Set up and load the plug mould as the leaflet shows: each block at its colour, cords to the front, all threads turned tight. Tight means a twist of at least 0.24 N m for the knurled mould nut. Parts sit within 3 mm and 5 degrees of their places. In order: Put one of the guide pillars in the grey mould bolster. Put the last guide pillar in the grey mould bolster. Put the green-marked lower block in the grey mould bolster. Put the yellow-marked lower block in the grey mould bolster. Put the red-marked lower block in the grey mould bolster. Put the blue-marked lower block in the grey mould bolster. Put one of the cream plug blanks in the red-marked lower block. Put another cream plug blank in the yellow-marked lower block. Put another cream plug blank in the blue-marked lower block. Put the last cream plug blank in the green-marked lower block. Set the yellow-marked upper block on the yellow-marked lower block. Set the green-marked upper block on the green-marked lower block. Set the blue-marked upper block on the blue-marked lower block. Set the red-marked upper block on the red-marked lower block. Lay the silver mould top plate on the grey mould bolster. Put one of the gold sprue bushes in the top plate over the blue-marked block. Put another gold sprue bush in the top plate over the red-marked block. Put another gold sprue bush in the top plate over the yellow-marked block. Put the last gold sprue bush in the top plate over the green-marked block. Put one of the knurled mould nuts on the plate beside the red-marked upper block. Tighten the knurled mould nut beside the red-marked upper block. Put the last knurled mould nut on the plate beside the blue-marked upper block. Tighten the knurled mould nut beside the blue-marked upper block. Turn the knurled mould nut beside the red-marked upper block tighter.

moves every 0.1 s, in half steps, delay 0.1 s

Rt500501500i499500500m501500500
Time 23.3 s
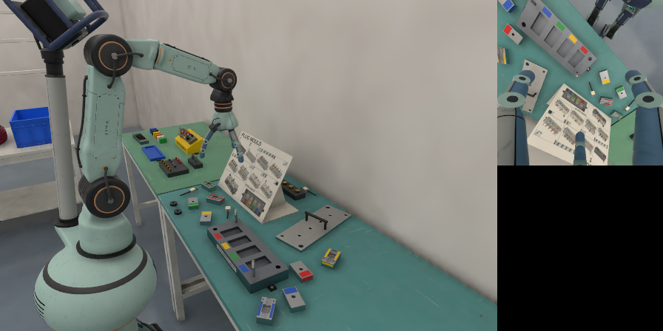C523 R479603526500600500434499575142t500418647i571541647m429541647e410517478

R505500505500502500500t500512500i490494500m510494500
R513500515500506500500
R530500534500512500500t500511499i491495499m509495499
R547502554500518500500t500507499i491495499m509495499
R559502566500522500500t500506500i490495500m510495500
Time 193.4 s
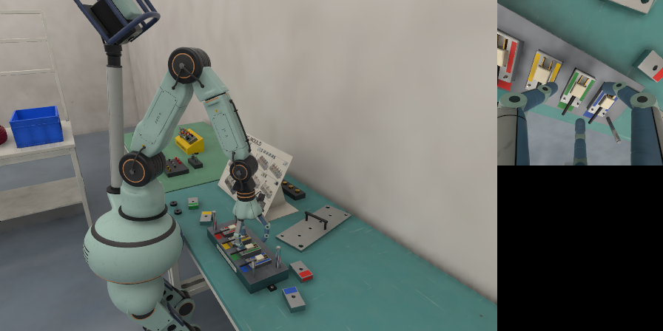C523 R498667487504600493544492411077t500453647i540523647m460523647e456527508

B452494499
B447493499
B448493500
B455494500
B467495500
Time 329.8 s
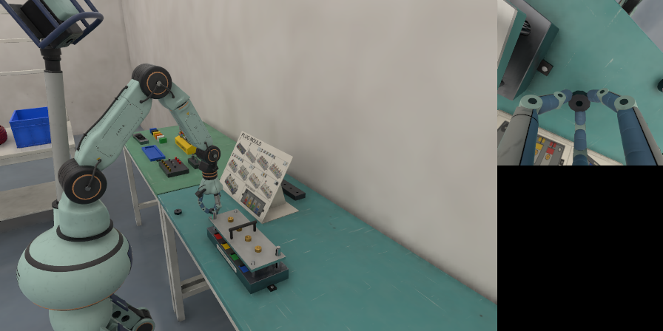C523 R462675552501600500439500579027t500478646i518510646m481511646e423540524

R571424450498416500500
R571428450498416502500m513491493
R565440454498424502500
R553458463498436500500
R533486477500458500500
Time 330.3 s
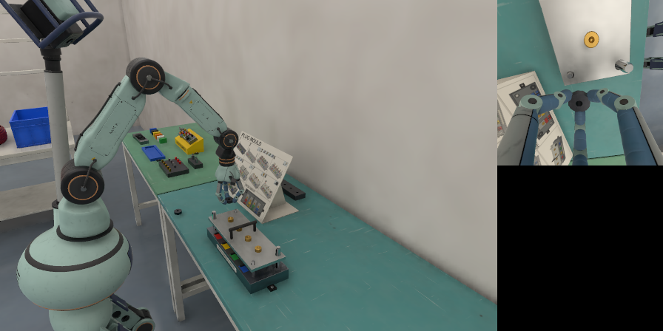C523 R480656540500600500402500517027t500478646i518510646m481511646e422535512

R516510488500478500500
R508512496
Ri488490494m513491493
R500500500500500498500
hold
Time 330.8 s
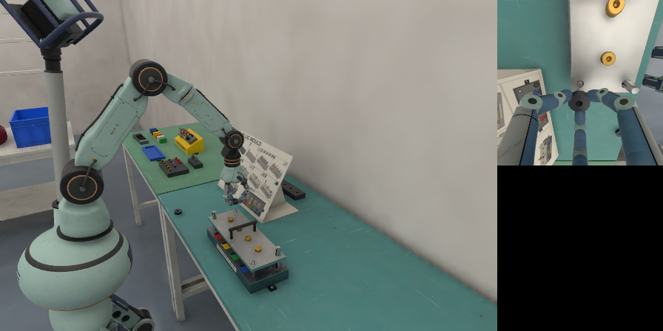C523 R484657537500600500400500502027t500478646i518510646m481511646e425536511

hold
R502504492
R506510484
R508516482
R506516486
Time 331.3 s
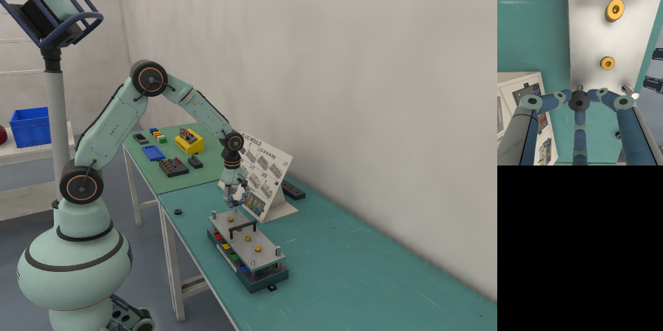C523 R484658535500600500400500502027t500478646i518509646m481511646e425536510

R502510494
hold
hold
Rm512490493
R500500500
R502504500
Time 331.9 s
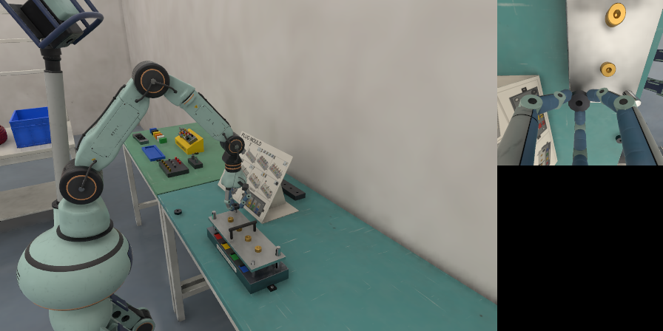C523 R485660534500600500400500502027t500477646i518509646m481510646e426537510

R502506500
R502508500
R500508500
R500508500
R500510500
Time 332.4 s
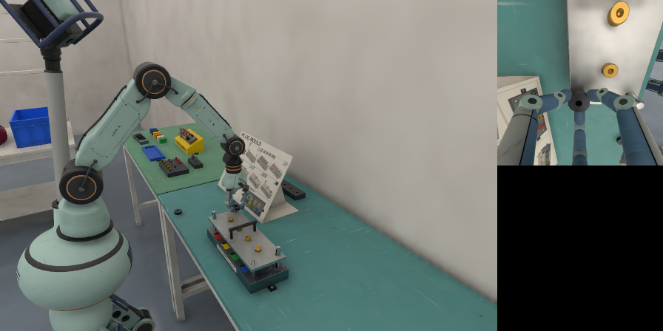C523 R485662534500600500400500502027t500477646i518509646m481510645e427538510

Rt500513494
hold
hold
R502500498500526500500t500514494i488489493m514489493
R502500498500556500500i487488492m515489492
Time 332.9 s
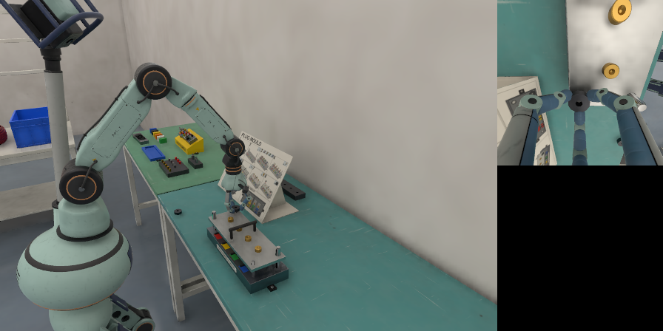C523 R485663534500600500400500505027t500478646i518510646m481510645e428538511

R500500498500584500500m515488492
R500502498500602500500
R502502498500612500500
R502500498500616500500
R500500496500616500500
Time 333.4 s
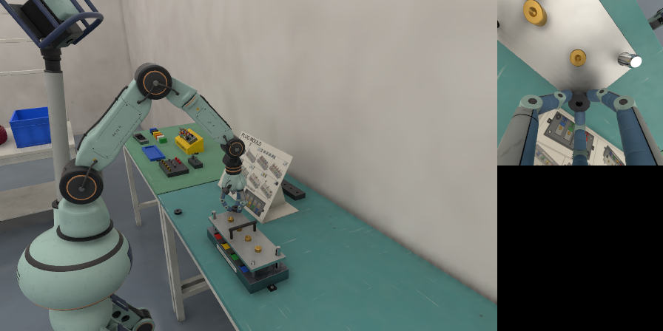C523 R485663534500600500440500580027t500478646i518510646m481511646e428538511

R500500496500614500500
R500502496500614500500
R500502496500614500500
R500500496500614500500
R498500496500614500500
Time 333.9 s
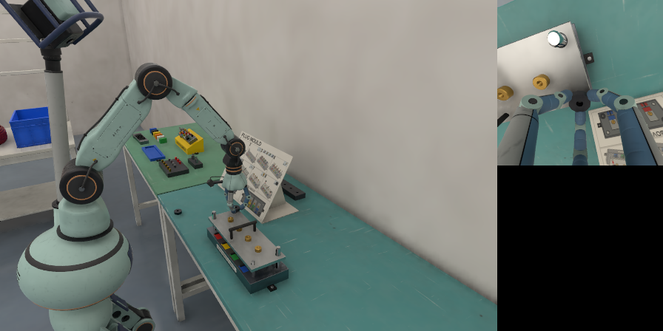C523 R485663534500600500542500591027t500478646i518510646m482511646e428539511

R498502496500616500500
R498502496502614500500t500514493i485488491m513486491
R498500496502614500500
R496500496500614500500
R496500498500614500500
